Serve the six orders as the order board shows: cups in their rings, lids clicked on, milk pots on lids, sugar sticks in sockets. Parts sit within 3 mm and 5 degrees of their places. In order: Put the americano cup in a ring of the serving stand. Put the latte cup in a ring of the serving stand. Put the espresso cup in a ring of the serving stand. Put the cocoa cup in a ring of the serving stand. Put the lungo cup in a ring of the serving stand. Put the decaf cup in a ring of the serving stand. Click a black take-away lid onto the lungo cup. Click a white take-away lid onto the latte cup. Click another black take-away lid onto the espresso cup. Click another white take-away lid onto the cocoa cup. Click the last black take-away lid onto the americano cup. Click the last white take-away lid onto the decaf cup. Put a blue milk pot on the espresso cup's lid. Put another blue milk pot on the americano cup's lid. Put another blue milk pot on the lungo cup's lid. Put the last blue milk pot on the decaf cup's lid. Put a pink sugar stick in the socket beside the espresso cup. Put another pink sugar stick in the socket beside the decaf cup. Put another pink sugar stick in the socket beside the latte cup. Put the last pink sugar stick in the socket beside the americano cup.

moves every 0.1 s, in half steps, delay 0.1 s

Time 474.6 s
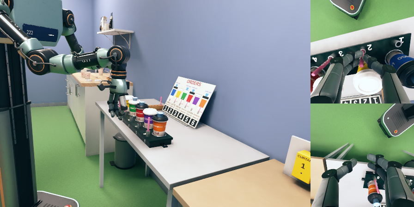C514 R468562448500600500438500579024t500479646i512520646m488520647e390516460 L444582596500600500480500598001t500510646i512494646m488490647e369524625

hold
hold
hold
hold
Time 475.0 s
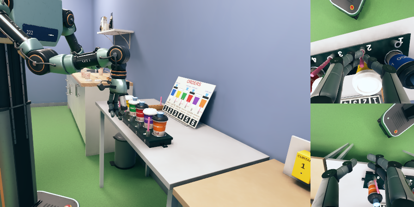C514 R468562448500600500438500579024t500479646i512520646m488520647e390516460 L444582597500600500480500598001t500510646i512494646m488490647e369523625

L497500499
hold
L497500499
hold
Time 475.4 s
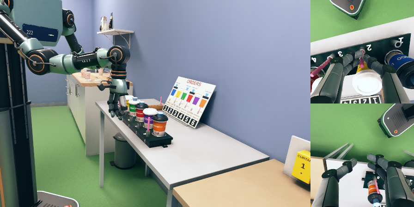C514 R468562448500600500438500579024t500479646i512520646m488520647e390516460 L444582597500600500480500598001t500510646i512494646m488490647e369523625

hold
Lt500499499m500502499
Lt500501500m500500501
Lt500502500i500498500m500499500
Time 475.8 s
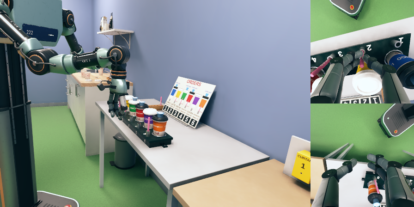C514 R468562448500600500438500579024t500479646i512520646m488520647e390516460 L444582597500600500480500598001t500510646i512494646m488490647e369524625

Lt500503500i500497500m500497500
Lt500504500i500495500m500496499
Lt500508500i500491501m500492500
Lt500508500i500489501m500493500
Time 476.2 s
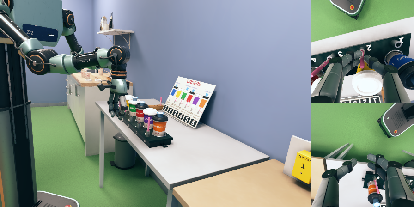C514 R468562448500600500438500579024t500479646i512520646m488520647e390516460 L444582597500600500480500598007t500513646i512491646m488487647e369524625

hold
hold
hold
hold
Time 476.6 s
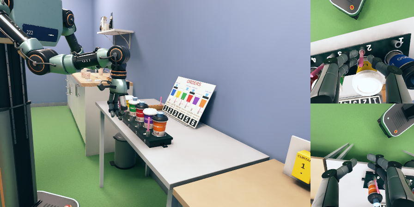C514 R468562448500600500438500579024t500479646i512520646m488520647e390516460 L444582597500600500480500598023t500521646i512481647m488481647e369524625

hold
hold
L497462499
L500428500500502500500
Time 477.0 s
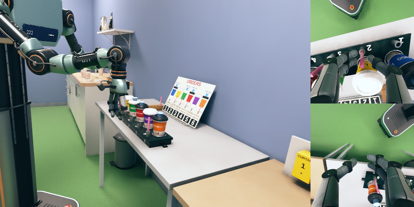C514 R468562448500600500438500579024t500479646i512520646m488520647e390516460 L444582597500600500480500598024t500521646i512480647m488480647e369524625

L512420506500516500500
L520438510501530502500
L517466507501524502500
L506486504500510500500
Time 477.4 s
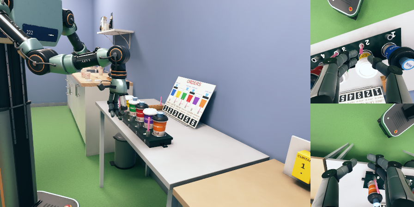C514 R468562448500600500438500579024t500479646i512520646m488520647e390516460 L446569598500600500490500600024t500521646i512480647m488480647e374517632

hold
hold
hold
hold
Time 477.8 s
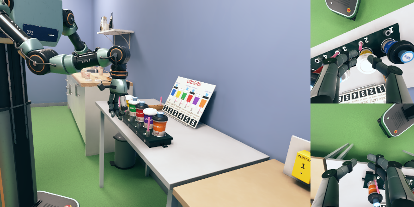C514 R468562448500600500438500579024t500479646i512520646m488520647e390516460 L447567599500600500495500600024t500521646i512480647m488480647e375516632

B501502500
B506508500
B512517500
B519526500
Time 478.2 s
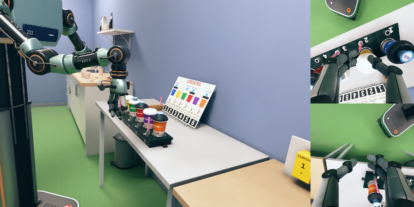C514 R468562448500600500438500579024t500479646i512520646m488520647e391516461 L448567599500600500495500600024t500521646i512480647m488480647e376516633

B525535500
L505504506 B531542500
B535548500
B538553500
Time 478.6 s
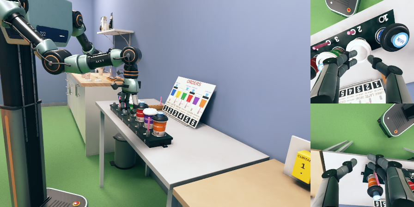C514 R481563459500600500438500579024t500479646i512520646m488520647e403515472 L461567609500600500495500600024t500521646i512480647m488480647e389517643

B540556500
B542558500
B541557501
B539555501
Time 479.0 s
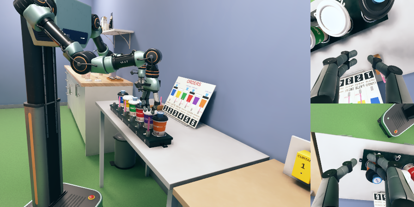C514 R502562477500600500438500579024t500479646i512520646m488520647e425516490 L482567628500600500495500600024t500521646i512480647m488480647e410517662

B538553500
B534547500
B531542500
B526535500
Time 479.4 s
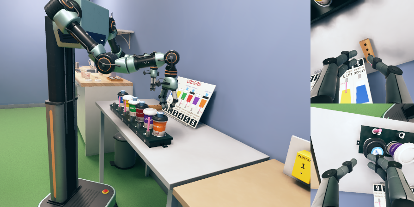C514 R524563496500600500438500579024t500479646i512520646m488520647e445516508 L503568646500600500495500600024t500521646i512480647m488480647e430516679

B520527500
B513519500
B506509500
hold
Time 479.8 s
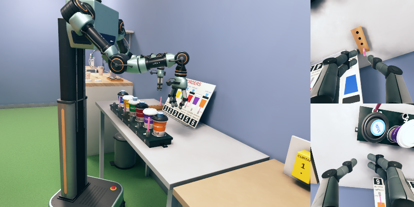C514 R534563505500600500438500579024t500479646i512520646m488520647e456516517 L514568655500600500495500600024t500521646i512480647m488480647e442516689

hold
hold
hold
hold
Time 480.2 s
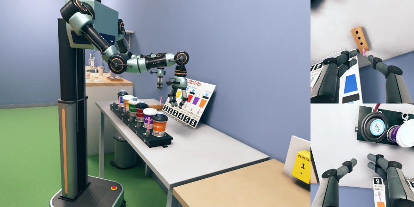C514 R534562505500600500438500579024t500479646i512520646m488520647e456516517 L514567655500600500495500600024t500521646i512480647m488480647e442516689

hold
hold
hold
hold
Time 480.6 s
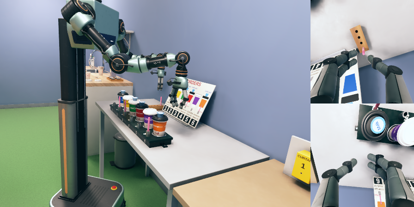C514 R535563506500600500438500579024t500479646i512520646m488520647e457516518 L515568656500600500495500600024t500521646i512480647m488480647e442517689

hold
L506486504500510500500
L516482510500518500500
L519508511500520500500
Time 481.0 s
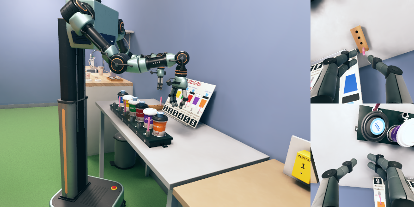C514 R535562505500600500438500579024t500479646i512520646m488520647e457516518 L515567656500600500497500600024t500521646i512480647m488480647e443516690

L513544509500518500500
L506560504
L500554500501506497500
L496534500502502499500
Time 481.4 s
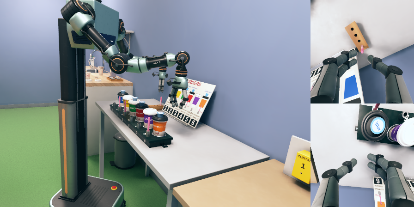C514 R535562505500600500438500579024t500479646i512520646m488520647e457516518 L518573658499600500509500600024t500521646i512480647m488480647e444520685

hold
hold
hold
hold
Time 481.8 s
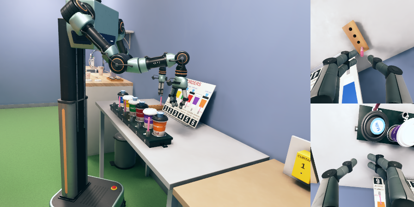C514 R535562505500600500438500579024t500479646i512520646m488520647e457516518 L518578658500600500510500600024t500521646i512480647m488480647e442522683

hold
L499496498
hold
hold
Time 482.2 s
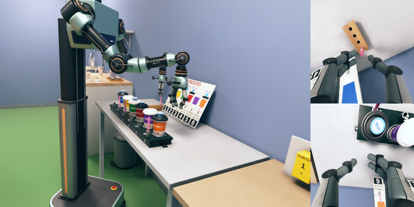C514 R535562505500600500438500579024t500479646i512520646m488520647e457516518 L518578658500600500510500600024t500521646i512480647m488480647e442522683

hold
L496514500
L496532500499500498500
L496542500
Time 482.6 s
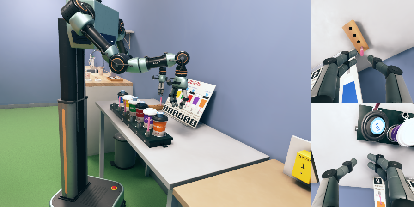C514 R535562505500600500438500579024t500479646i512520646m488520647e457516518 L518579658500600500510500600024t500521646i512480647m488480647e442522682

L495542498
L497536499
L496530497
L497514499
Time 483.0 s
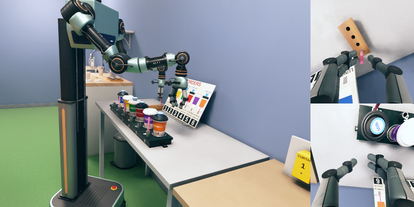C514 R535562505500600500438500579024t500479646i512520646m488520647e457516518 L518588658500600500510500600024t500521646i512480647m488480647e441525679

hold
L497498499
Lt500496500i500504500m500505500
Lt500495500i500505500m500506500
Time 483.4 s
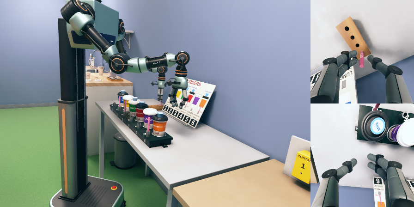C514 R535562505500600500438500579024t500479646i512520646m488520647e457516518 L518590658500600500510500600024t500521646i512480647m488480647e440526678

Lt500495500i500505500
R497498499 Lt500495500i500505500m500506500
Lt500495500i500505500m500506500
Lt500495500i500505500m500506500
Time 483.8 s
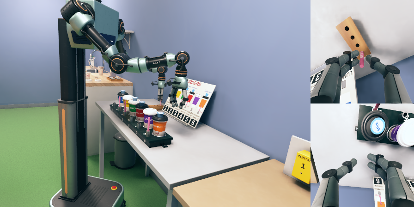C514 R535562505500600500438500579024t500479646i512520646m488520647e457516518 L518590658500600500510500600014t500516646i512485647m488485647e440526678

Lt500495500i500506500m500506500
Lt500497500i500506500m500504500
Lt500500499i500506500m500501499
Lt500497499i500501499m500505498
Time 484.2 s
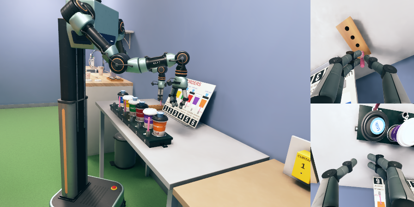C514 R535562505500600500438500579024t500479646i512520646m488520647e457516518 L518590658500600500510500600004t500511646i512492647m488490648e440526678

Lt500495498i500501499
hold
Lm500505498
hold
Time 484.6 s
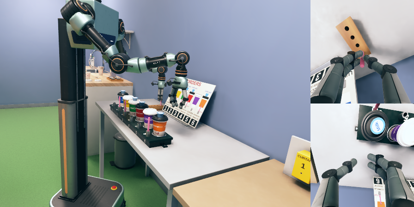C514 R535562505500600500438500579024t500479646i512520646m488520647e457516518 L518590658500600500510500600002t500511646i512494646m488490648e440526678

hold
L497488499
L497476499
L497458499
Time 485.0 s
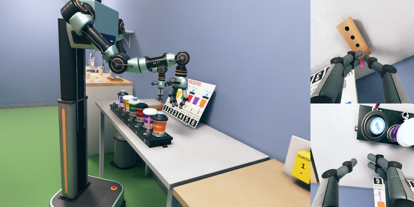C514 R535562505500600500438500579024t500479646i512520646m488520647e457516518 L518589658500600500510500600001t500511646i512494646m488490648e440526678

L497442499
L498424501
L498410501500498500500
L497398499500496500500
